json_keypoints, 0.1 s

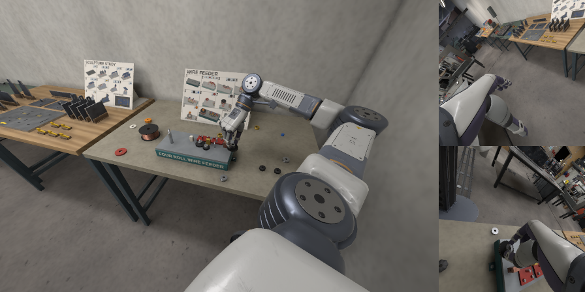R 338 -495 119, -1 0 -100, 24 97 0, 6, tips 16 32 124, 16 62 125, 7 44 64, -10 41 57, -22 41 52. L 515 366 574, 0 0 -100, -100 0 0, 96, tips 15 12 123, 21 -106 124, 4 -106 125, -13 -107 122, -28 -104 102. Base. Head -55 40. Camera 100 -70 508, 45 -63 -64, -81 -58 0
{"right": {"points": [338.9, -495.2, 239.2, 335.0, -507.4, 119.2, 341.3, -482.5, 119.2], "thumb": [15.5, 32.4, 124.4], "index": [15.8, 61.9, 125.5], "middle": [6.7, 44.3, 64.5], "ring": [-9.6, 40.6, 57.4], "little": [-21.7, 41.2, 51.9]}, "left": {"points": [514.8, 366.1, 694.3, 456.8, 366.1, 574.3, 572.8, 366.2, 574.3], "thumb": [15.0, 12.0, 123.1], "index": [21.1, -105.7, 124.2], "middle": [4.0, -106.2, 125.3], "ring": [-12.5, -106.9, 121.5], "little": [-28.1, -104.4, 102.2]}, "base": [0.0, 0.0, 0.000], "head": [-0.951, 0.691]}

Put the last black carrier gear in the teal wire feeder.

{"right": {"points": [396.8, -497.9, 245.1, 394.1, -507.9, 125.2, 399.2, -488.6, 125.1], "thumb": [16.3, 43.3, 121.3], "index": [17.0, 50.6, 121.5], "middle": [6.7, 44.3, 62.6], "ring": [-9.7, 40.7, 57.3], "little": [-21.6, 42.0, 50.5]}, "left": {"points": [514.8, 366.5, 694.2, 456.7, 366.4, 574.2, 572.7, 366.5, 574.2]}, "base": [0.0, 0.1, 0.000], "head": [-0.950, 0.690]}
